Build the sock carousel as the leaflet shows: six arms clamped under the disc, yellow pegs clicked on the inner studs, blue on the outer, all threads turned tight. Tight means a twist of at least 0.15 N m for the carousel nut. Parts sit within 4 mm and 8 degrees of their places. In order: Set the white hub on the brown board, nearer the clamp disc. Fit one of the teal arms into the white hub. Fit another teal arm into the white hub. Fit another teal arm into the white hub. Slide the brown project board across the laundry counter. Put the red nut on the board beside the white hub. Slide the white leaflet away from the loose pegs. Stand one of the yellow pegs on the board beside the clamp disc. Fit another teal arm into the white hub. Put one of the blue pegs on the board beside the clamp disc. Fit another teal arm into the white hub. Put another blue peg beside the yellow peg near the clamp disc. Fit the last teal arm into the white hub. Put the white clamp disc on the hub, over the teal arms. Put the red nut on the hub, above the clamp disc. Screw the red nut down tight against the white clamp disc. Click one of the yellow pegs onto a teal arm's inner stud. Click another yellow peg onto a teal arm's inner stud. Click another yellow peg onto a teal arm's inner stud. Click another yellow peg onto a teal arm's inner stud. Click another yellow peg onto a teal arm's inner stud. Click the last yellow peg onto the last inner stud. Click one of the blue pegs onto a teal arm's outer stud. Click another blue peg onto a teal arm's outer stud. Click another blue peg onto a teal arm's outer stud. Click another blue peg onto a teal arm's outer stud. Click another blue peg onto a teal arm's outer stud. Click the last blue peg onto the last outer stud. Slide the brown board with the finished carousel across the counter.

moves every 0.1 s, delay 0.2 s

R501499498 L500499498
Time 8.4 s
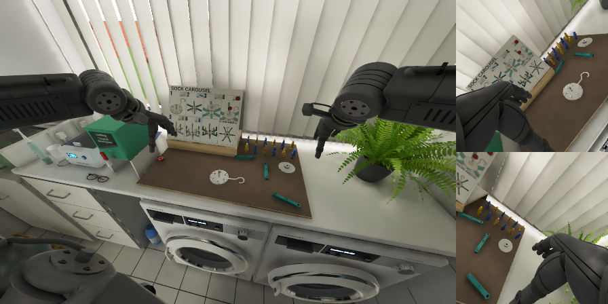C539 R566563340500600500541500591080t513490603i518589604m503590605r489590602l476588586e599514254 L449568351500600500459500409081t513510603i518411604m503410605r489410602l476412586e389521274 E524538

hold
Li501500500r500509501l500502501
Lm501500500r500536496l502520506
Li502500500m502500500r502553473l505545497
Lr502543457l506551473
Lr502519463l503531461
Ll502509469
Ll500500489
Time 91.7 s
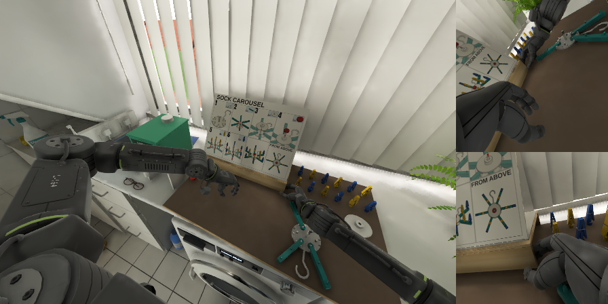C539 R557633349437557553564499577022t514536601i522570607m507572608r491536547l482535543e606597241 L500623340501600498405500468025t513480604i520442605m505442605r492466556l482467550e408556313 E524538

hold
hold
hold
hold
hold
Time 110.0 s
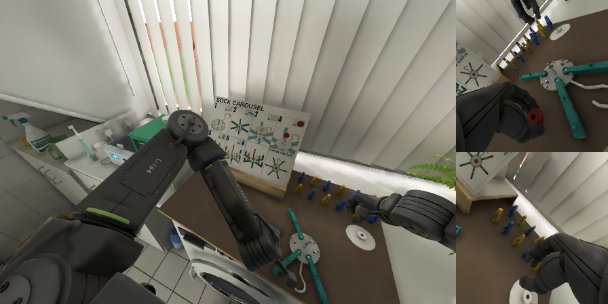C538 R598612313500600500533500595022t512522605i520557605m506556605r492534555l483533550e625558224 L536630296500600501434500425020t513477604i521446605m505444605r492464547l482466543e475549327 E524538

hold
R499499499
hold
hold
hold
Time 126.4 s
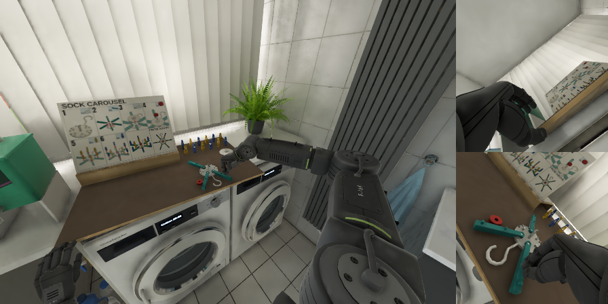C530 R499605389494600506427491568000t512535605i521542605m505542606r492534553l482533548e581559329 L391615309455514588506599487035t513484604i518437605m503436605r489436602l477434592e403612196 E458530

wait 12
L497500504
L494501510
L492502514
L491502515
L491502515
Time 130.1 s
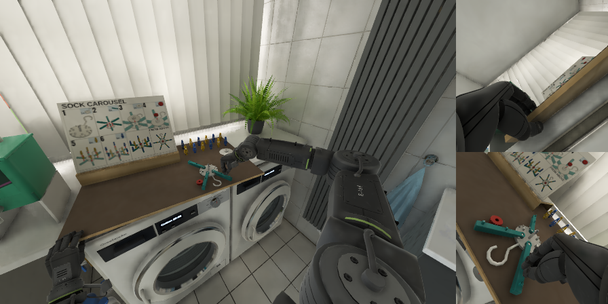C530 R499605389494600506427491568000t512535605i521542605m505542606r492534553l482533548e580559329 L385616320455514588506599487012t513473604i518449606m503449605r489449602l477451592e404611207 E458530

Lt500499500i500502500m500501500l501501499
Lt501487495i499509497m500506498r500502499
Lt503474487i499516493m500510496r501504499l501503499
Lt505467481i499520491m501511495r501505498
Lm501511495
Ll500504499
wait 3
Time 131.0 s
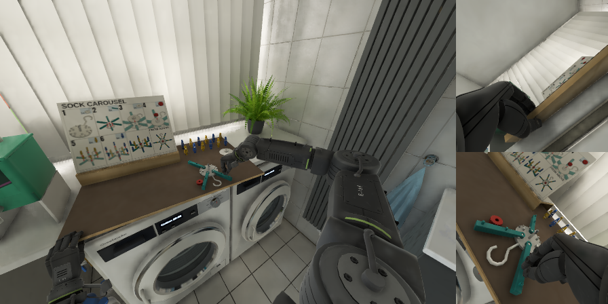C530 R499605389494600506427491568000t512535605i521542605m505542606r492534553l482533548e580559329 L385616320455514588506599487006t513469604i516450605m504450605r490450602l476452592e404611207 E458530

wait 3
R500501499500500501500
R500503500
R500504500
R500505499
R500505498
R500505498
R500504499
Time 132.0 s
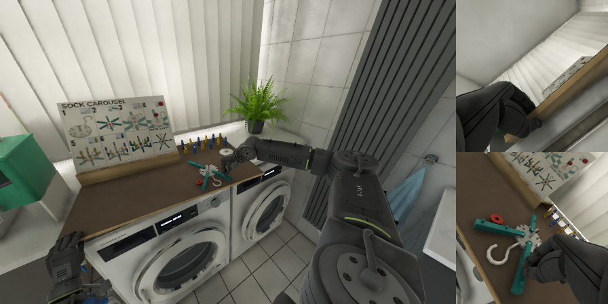C530 R499607389493600506427491568000t512535605i521542605m505542606r492534553l482533548e580559329 L385616320455514588506599487006t513469604i516450605m504450605r490450602l476452592e404611207 E458530

R500504499t501507498i498497499m500497498
R500499499t501510496i498495498m499495497r500500499l500500499 L500499499500500500500
Rr500500498l500500498
Rt501510496r500500498
Rt502513495i498494498m500494497r500500498l501501498
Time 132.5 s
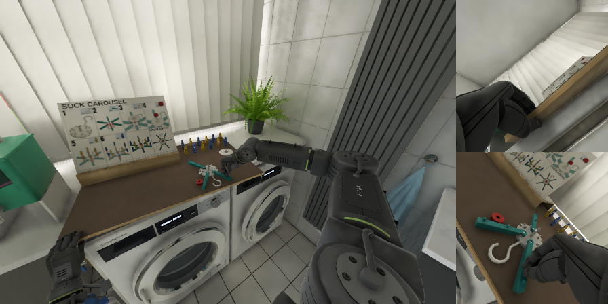C530 R499608390493600506427491568000t513536605i520542605m505542605r492534553l482533548e580560329 L385617321455514588505599487006t513469604i516450605m504450605r490450602l476452592e404611208 E458530

Rm500493497r500500498l501501498
Rt501511495m500494497r500500498
Rt500501500i500499500m500499500r500501498l500501498
Rt500500499r500501500l500500501
Rr500500502l500499502
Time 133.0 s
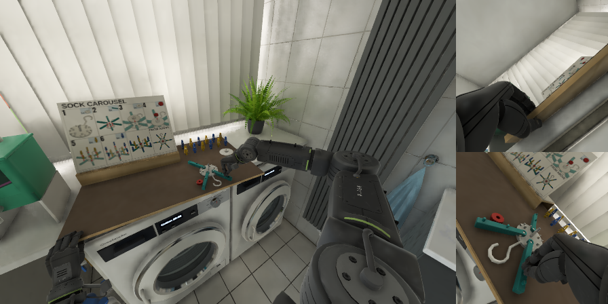C530 R499608389493600506427491568000t512537604i520541605m505542605r492534549l482534544e581560329 L385616320455514588505599487006t513469604i516450605m504450605r490450601l476452592e404611207 E458530

Rm500499499r500500504l500499503
Rt501505499i499498500m500498499
Rt501505499r500500501
Rr500500499 L500495498
R500498499499500501500l500500499 L501489498t504468482m500511495r500503499l502503499
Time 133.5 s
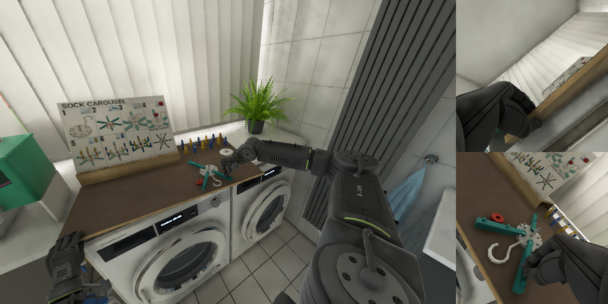C530 R499608389493600506427491568000t513536604i520541605m505542605r492534552l482534547e581560329 L385616320455514588505599487006t513469604i516450605m504450605r490450601l476452592e404611207 E458530

R501498499498500503500 L501478498500500501500
R502497499498500505500 L502467499499500503500i500516493m500509496
R504494499498500506500 L503453499499500505500t505463480i500515493r500502500l500501500
R506493499497500507500t501508497i499496498m499496498 L504441500499500507500t506458478i501510495
R507492500496500508500t501513495i498493497m499493496r500501499l500500499 L508428500498500509500
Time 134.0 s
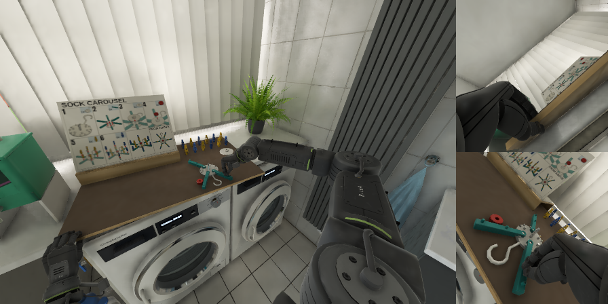C530 R499606389490599504427490568000t513537604i520542605m505542606r492534551l482534546e582559328 L386612320454516588504599485007t512480606i515461601m503459601r490453601l478455591e404610205 E458530

R508489501495500509500r500500498l500501498 L510425501496500510500i499506496m500499500r500502500l500499500
R508488502495500509500r500500498 L512424502496500510500e484479502
R508488502495500509500r500500498l501501498 L514426503496500510500e484476506
R508489502495500510500 L516427505496501510500i498506497r500502500l500501500e483472510
R508489502495500510500r500501498 L518428506495501510500l500501500e483468513
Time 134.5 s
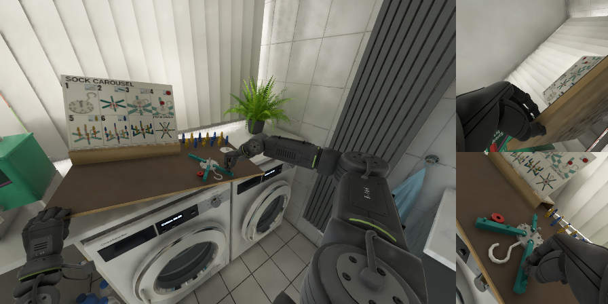C530 R501601390478598498429485568000t512539603i521542605m504541605r492535549l482535544e584559326 L388586321452514587493598480007t514480606i519462601m503459601r490456601l478455591e398604203 E458530

R508490503495500509500l500500499 L519431507495501510500e483465515
R508491503495500509500 L520435507496501509500r500502499e484463517
R508492502496500508500r499501499 L520441507496500509500e486463517
R507493502496500507500 L519446507496500508500e488463517
R506495501497500506500 L518453506497500507500e490465515
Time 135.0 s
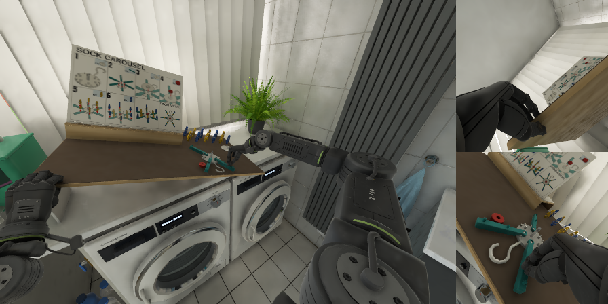C530 R504594392465593492431481570000t512539603i521542605m504541605r492536547l482535543e586559325 L394560324451513586480594474007t514480606i518461601m503459601r490458600l478456591e392592208 E458530

R505497501497500505500 L516460505497501506500e493470513
R504499500498500504500 L514467504e495475511
R503500500498500503500 L513472503498500503500e497479511
R503501500498500503500 L511477503498500503500e497482508
R502502499 L510479502e498483508
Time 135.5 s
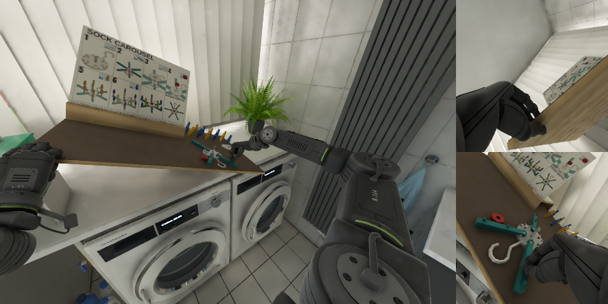C530 R506591393458590488433478571000t512539603i521541605m504541605r491536547l482535542e587558324 L399545327450513585472591470007t514480606i519461601m503459601r490459600l478456591e388580214 E458530

R502502499499500502500 L510481502499500503500e498485506
R502502499499500502500 L509482502e499486507
L508486501e499490504
Le500494504
hold
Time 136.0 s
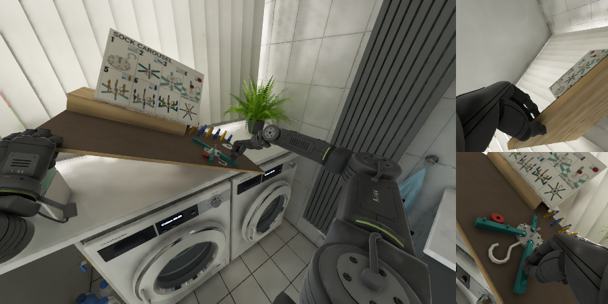C530 R507589393455588487434477571000t513540603i521541605m504541604r491536547l482535542e588558324 L401538328449512585469590468007t514479606i519461601m503459601r490459600l478456591e387574216 E458530

hold
R503501499498500503500 L512477504498501503500
R506497501496500506500 L521459508497501506500e500465515
R509494503495500508500 L529445512496500508500e502447522
R510493503495499508500 L532442514495500509500
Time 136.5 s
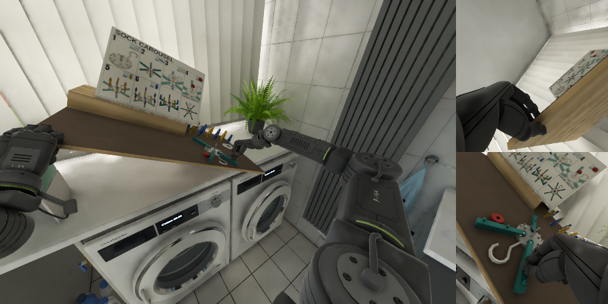C530 R508588394453587486434476571000t512540603i521541605m504541604r491536547l482535542e588558323 L403535329449512585467589468007t514480606i518461601m503459601r490459600l478456591e388572217 E458530

R510493503495499508500 L534442515495500509500
R509494503496500508500 L534445514495500509500
R506497502497500506500 L527459510
R502501499 L515478504
R496508496501499498500 L497506496501500498500e497511497
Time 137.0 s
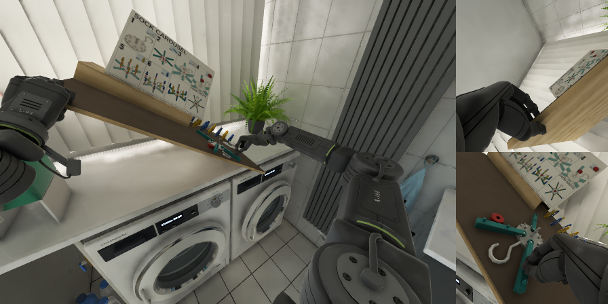C530 R511583396443580480437473573000t513540603i521541605m504541604r491536547l482535542e588558323 L414514335447511584457582462007t514479606i519461602m503459601r490459600l478456591e390551226 E458530

R491513493503499494500 L482530489503500494500e490532486
R487516492504500491500 L473547484504500491500e488549479
R486518491505500490500 L470554483505500490500e490557476
R487519491505500489500 L471557484505500490500e494559475
R488519491505499489500 L473558485505500490500e498557474
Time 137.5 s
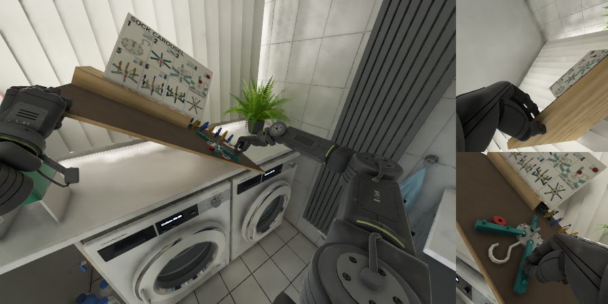C530 R510585395447583482436474572000t513540603i521541605m504541604r491536547l482535542e588558323 L410521332448512585461585464007t514479606i519460602m503459601r490459600l478456591e389555225 E458530

R488520492505499489500 L474561486505500490500e503556476
R489521492505499490500 L476562487505500490500e507554477
R490521492505500490500 L478562488505500490500e511553477
R490521493505500490500 L480563489505500490500e514550479
R491522493505500489500 L482564490505500490500e517548481
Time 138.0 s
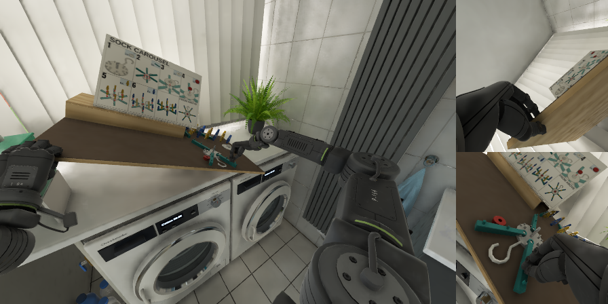C530 R506591393459591489432478570000t513540603i521541605m504541604r491536547l482535542e587559324 L398547326450513586473592471007t514479606i519461602m503459601r490459600l478456591e388579214 E458530

R492521494505499490500 L484562491505499491500e518542484
R495517495 L490544494503499493500e514529490
R498512496502500496500 L496524497502500496500e508515495
Le503505499
R501506498500500499500
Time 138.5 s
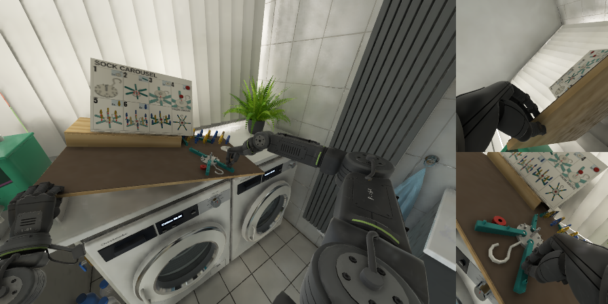C530 R503597391470595495430482569000t513540603i521541605m504541604r491536547l482535542e586559325 L391571322451514586485596476007t514480606i518461601m503459601r490459600l478456591e394597206 E458530

hold
hold
R504501499498500502500 L508477503498500503500
R506496501497500505500 L513458505497500505500e489477512
R508492502496500507500 L518442508496500508500e486467517
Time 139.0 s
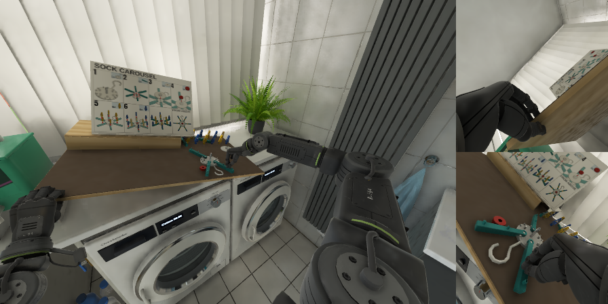C530 R502597391471596495430482569000t513540603i521541605m504541604r491536547l482535542e586559325 L390573322452513586486596477007t514480606i518461601m503459601r490459600l478456591e395599205 E458530

R509491502495500508500 L521438509496500509500e485461519
R510492502495500508500 L523438510495500509500e486456522
R510492502495500508500 L524438510495500509500e487453521
R510492503495499509500 L526439511495500509500e490451523
R510492503495499509500 L528439512495501509500e493449523
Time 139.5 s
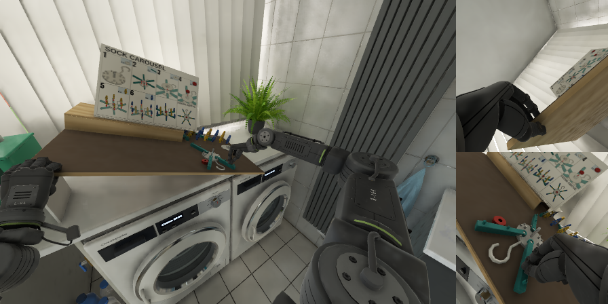C530 R505592392461592490432479570000t513540603i521542605m504541604r491536547l482535542e587559324 L396552325450513585476593472007t514480606i518461601m503459601r490459600l478456591e390587211 E458530

R510492503495500509500 L529440513495501509500e497448525
R510493503495500508500 L530441514495500509500e500447524
R510493503495500508500 L531442515496500509500e504446525
R511493503495500508500 L533442515496500509500e508447525
R511494503495500508500 L534444516495500509500e511446523
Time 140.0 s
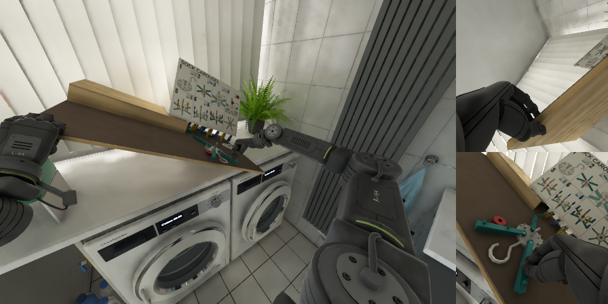C530 R508587394450585484435475572000t513540603i521542605m504541604r491536547l482535542e588559324 L406529330448512585464587466007t514480606i518461601m503459601r490459600l478456591e387568220 E458530

R510494503496499508500 L533447516495500508500e514450522
R507497502497499506500 L526461511497500506500e512461515
R503501499 L515480506e506482507
R497508496501500497500 L496508496501500498500t504457478e497511497
R491513493503500493500 L481532489503501494500e489534485
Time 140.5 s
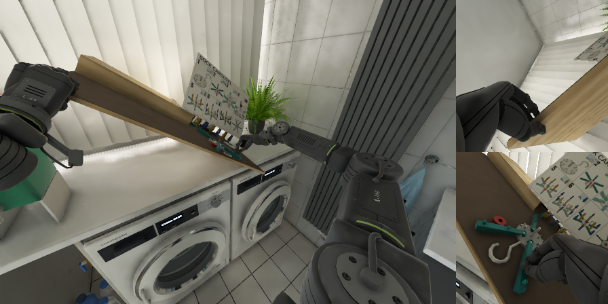C530 R512583396441578480438472573000t513540603i521542605m504541604r491536547l482535542e588558323 L416510336447511584455581461007t514479605i519460602m503459601r490459600l478456591e391548228 E458530

R488516491504500490500 L472548485504501491500e486547479
R487518491505499489500 L469556484505500490500e489556476
R487519491505499489500 L470559484505500490500e494561476
R488520491505499489500 L472561485505500490500e498560475
R489521492505500489500 L474562486505500490500e503559475
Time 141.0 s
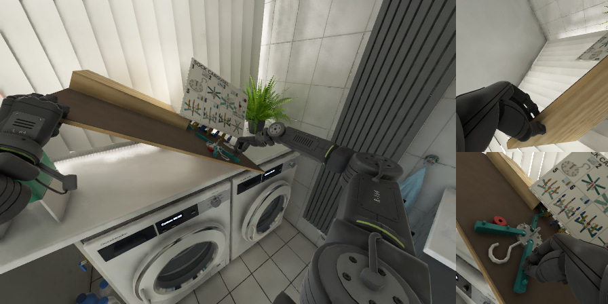C530 R509586395449584484435475572000t513540603i521542605m504540604r491536547l482535542e588558324 L408525331449512585463586465007t514479605i519461602m503459601r490459600l478456591e388559223 E458530

R489521492505500489500 L475563487505500489500e507557476
R490521492505499489500 L477564488505500489500e512556477
R491522493505499489500 L479566489505499490500e515553479
R491522493505499489500 L482567490505499490500e519550481
R492522494505500490500 L484564492505500490500e520544484
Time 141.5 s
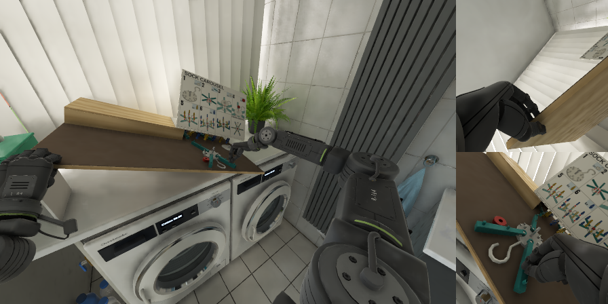C530 R505592393462592490432479570000t513540603i521542605m504540604r491536547l482535542e587559325 L396552325451513586476593472007t514479605i519461602m503459601r490459600l478456591e389583212 E458530

R495517495503500493500 L490546495e515530489
L496525498502500496500e509516496
Le503506500
R502506498
hold
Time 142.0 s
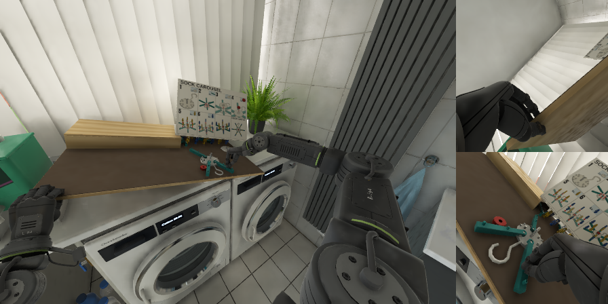C530 R502597391471596495430482569000t513540603i521541605m504540604r491536547l482535542e586559326 L391572322452513587485596477007t513479605i518461601m503459601r490459600l478456591e395599205 E458530

hold
R500509498501500497500 L500513499501500498500e505507499
R498513497503500495500 L497529497502500495500e510514497
R497517496503500493500 L495543496503500493500e513519496
R497518496504499492500 L494547496504500493500e513518497
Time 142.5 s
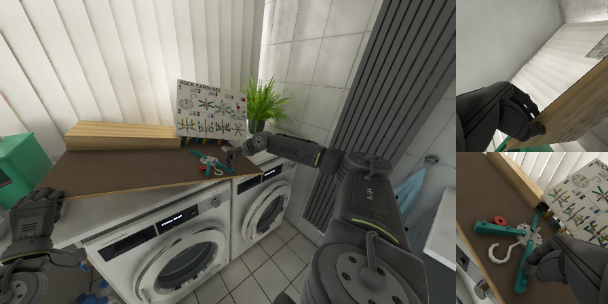C530 R502598391472596496430483569000t513540603i521541605m504540604r491536547l482535542e586559326 L390575322452513586487597478007t513479605i519461601m503459601r490459600l478456591e396600205 E458530

R497518496504499492500 L496549497504500493500e513517499
R498518496504500492500 L497549497504500493500e512515502
R498518496503500492500 L498550498503500492500e512514504
R499516497503500492500 L499549498504500492500e513513507
R500513497503500492500 L500544498503500493500e512512508
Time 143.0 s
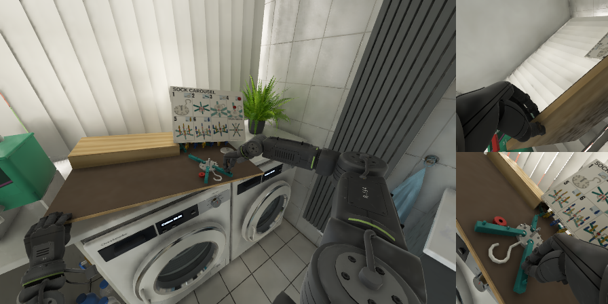C530 R500603390482598501428486568000t513540603i521541605m504540604r491536547l482535542e584559327 L387595320453513587497599483007t513479605i518461601m503459601r490459600l478456591e401607203 E458530

R500509498503500493500 L501537499503500494500e511510509
R501505498 L502528499
R502503498502500497500 L503519499502501497500
R502502498501500498500 L504512499501501498500
R501501498501500498500 L504508500
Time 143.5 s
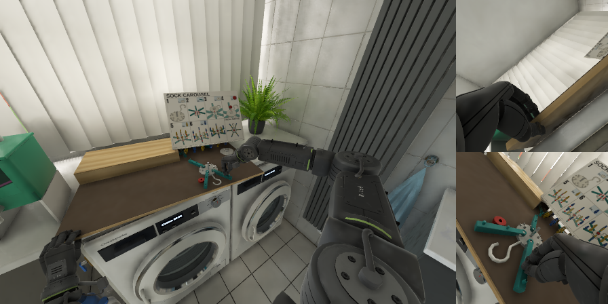C530 R499607389491599505427490568000t513540603i521542605m504540604r491536547l482535542e582560328 L385612319454514588505599487007t513479605i518461601m503459601r490459600l478456591e405612204 E458530

L503505500500500499500
L503506500m501502500
Lt506459479i498510494
Lm500503498r501502499
Lt506461480i499512494m500504498
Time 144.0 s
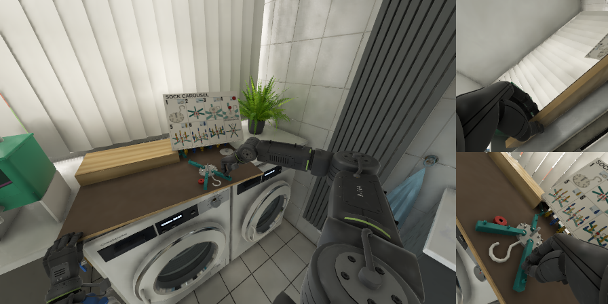C530 R499608389493600506427491567000t513540603i521541605m504540604r491536547l482535542e581560329 L385615320454513588507599489006t512476605i519458602m504457602r489457600l478456591e406613206 E458530

Rt500502499i498497499m501499499r500501499l500501499
Rt500501500i499498500m501499500r500500501l500500501 L500496498500500500500
Rt500501500m500499500r500499502l500499502
Rt500501499i499497499m499499500r500498503l501499503
Rt500500499i500499500m499500500r500499504l501499503 L501497498
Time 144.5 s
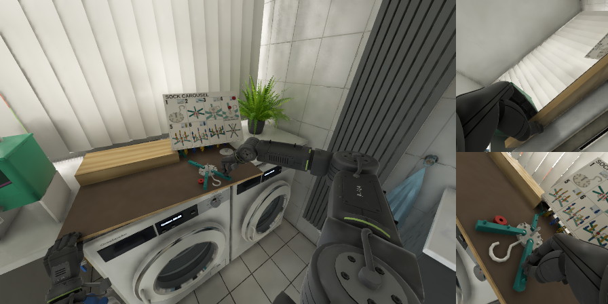C530 R499608389493600506427491568000t513538604i521543606m505541605r491536547l482535543e581560329 L385615320454513588506599488006t511476605i515458602m504457602r490457600l478456591e406613206 E458530

Rr500499504l501499503
Rt500502499i500499499m500499499 L501495498
Ri499498499r500500501
Rr500500499
Rl500500499
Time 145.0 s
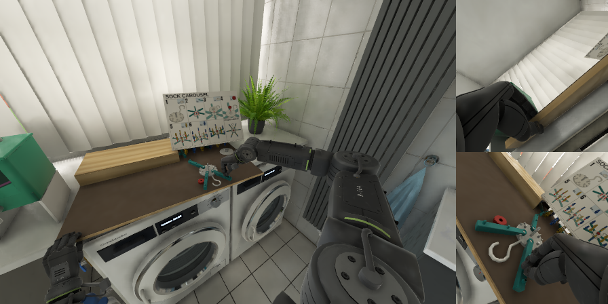C530 R499608389493600506427491567000t513538603i521542605m504541605r491534552l482533547e581560328 L385614320454513588506599488006t511477605i515459602m504458602r490458600l478456591e406613205 E458530

L501499498t505465485i501509495r500501500
Lt502486497i501503499m500501500
Lt500501500i500499500m500499500r500499500
Ll500498500
Lt500500499i499498500m500497500r500497500l500497500
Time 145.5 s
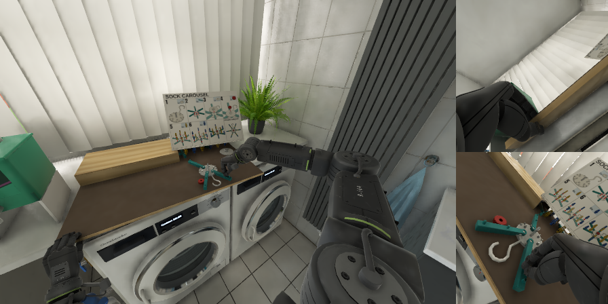C530 R499608389493600506427491568000t513538603i521542605m504541605r491534551l482533546e581560328 L385614320454513588506599489008t511479605i515459602m504458602r490458600l478456591e405613206 E458530

Lt501500499i500497500m500497500r500497500l500497500
Lt501502499i500493501m500494501r500493501l500494500
L500500498t501505499i499485502m500488502r500487501l499486501
Lt501506500i500483503m500484503r500484501l499484501
Lt501503500i500487502r499488501
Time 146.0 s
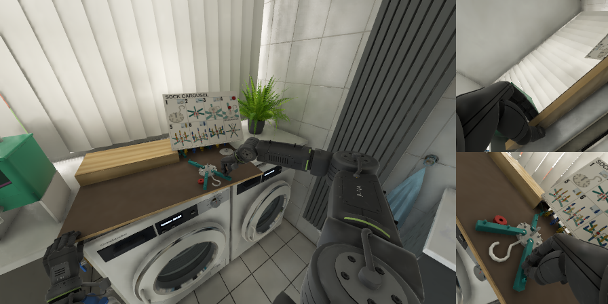C530 R499608389493600506427491568000t513538603i521542605m504541605r491534551l482533546e580560329 L385614320454513588506599489017t512482605i515454602m504452603r490452601l478450591e405613206 E458530

Rt501502499 Lt501500500i502492501m500493501r499493501l500494499
hold
Lt500499500i502498500r500498500
Ll500499500
R500497499 L501499497
R500487499t500501499 L506501487500500499500
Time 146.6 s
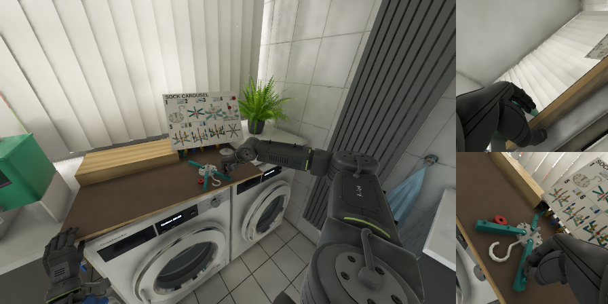C530 R499608389493600506427491567000t513538603i521542605m504541605r491534551l482533546e580560329 L385614320454513588506599489036t513486604i517437605m504437605r489436602l477435591e405613206 E458530

R500473498 L513504475
R500454498 L518502465
R500439498 L520498462
R500432498 L515497471
R500433499
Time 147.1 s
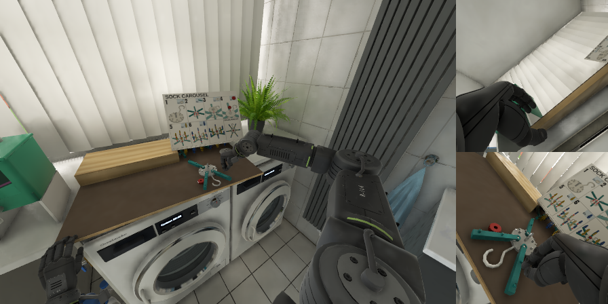C530 R499598389493600506427491568000t513537603i521542605m504541605r491534551l482533546e581559329 L389615312454514588507599488036t513486604i517437605m504437605r489436602l477434592e405614200 E458530

R500451499
hold
R500489498 L500499498
hold
hold
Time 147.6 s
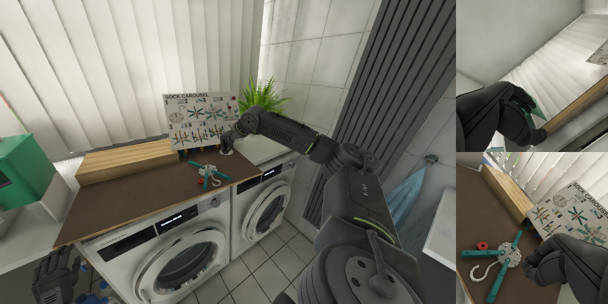C530 R499578390493600506427491568000t513537603i521542605m504541605r491534551l482533546e578556330 L392615307454514588507599488036t513486604i517437605m504437605r489436602l477434592e405614193 E458530

hold
Le503504499
R500499499 L501499499e514513497
L501499499e525521495
Le533526495
L500500498500500500500e537527497
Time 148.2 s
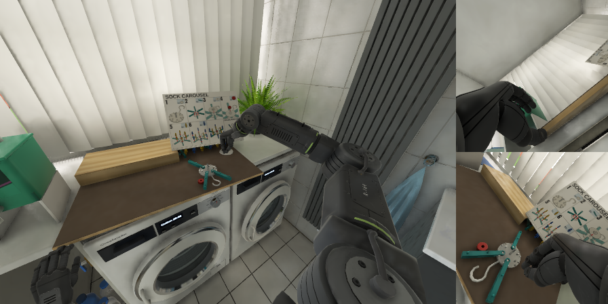C530 R499578389493600506427491567000t513537603i521542605m504541605r491534551l482533546e578555330 L392614307454514588507599488036t513486604i517437605m504437605r489436602l477434592e406615192 E458530

L499500498e539526500
L498500497499500500500e539523501
L495493491493503497500e531516491
L491484482486507493500e528512482
L490474476481512490500e541517489
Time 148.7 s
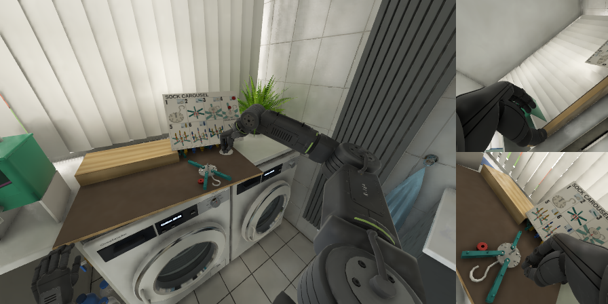C530 R499578390493600506427491567000t513537603i521542605m504541605r491534551l482533546e578555330 L392614307455514588507599488036t513485604i517437605m504437605r489436602l477434592e421626191 E458530

L489467469476515490500e552520509
L488465464472518490500e536514521
L484466459466518490500e495499519
L481465456461519491500
L479461454458520493500
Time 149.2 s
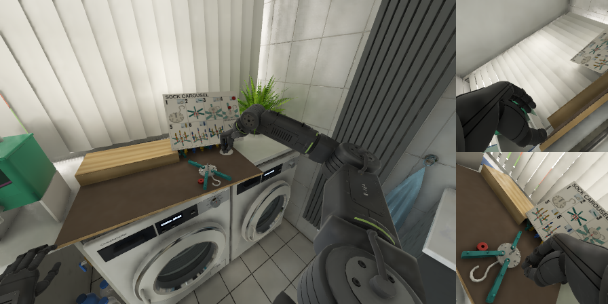C530 R499578390493600506427491567000t513537603i521542605m504541605r491534551l482533546e578555330 L389605299473542587513591461036t513485604i517437605m504437605r489436602l477434592e437632191 E458530

L480456454456522496500e394431481
L482458457459521499500e399415473
L487470468471514500500e430431476
hold
hold
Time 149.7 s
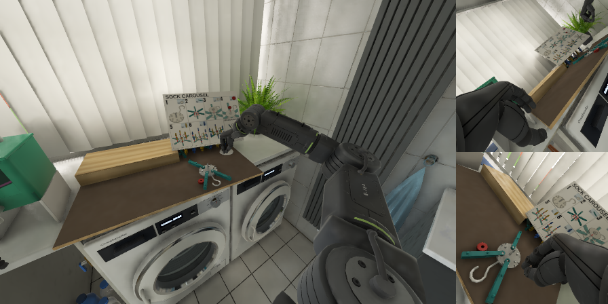C530 R499578390493600506427491567000t513537603i521542605m504541605r491534551l482533546e578555330 L383591282499584554501554416036t512485604i517437605m504437605r489436602l477434592e407615189 E458530

hold
hold
hold
R500497498 L500497499
R500491498e500490500 L500492499e499491500
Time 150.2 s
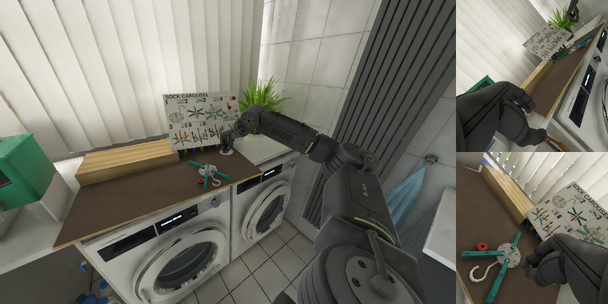C530 R499578390493600506427491567000t513537603i521542605m504541605r491534551l482533546e578555330 L381587277502591542496542409036t512485604i517437605m504437605r489436602l477434592e398605185 E458530

R500484499e500482500 L500484499e499483500
R501475499e499476500 L501476498e499476501
R501469499e498474501 L501469498e498472503
R501467499e498473501 L501468498e498471503
R500469499e498473501 L500470499e498471502
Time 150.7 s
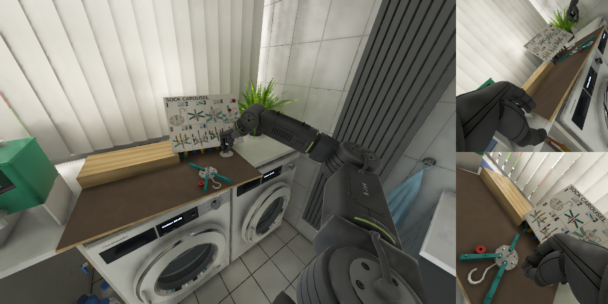C530 R499577389493600506427491567000t513537603i521542605m504541605r491534551l482533546e578556330 L381586277502591542496542409036t512485604i517437605m504437605r489436602l477434592e398605185 E458530

R500472499e499473501 L500473499e499473501
R500473499e499474501 L500474499500500500500e500474501
R500473498e499474501 L500474499e500474501
R500473498e499474501 L500473499e500473501
R501472499e499473501 L501473499e500473501
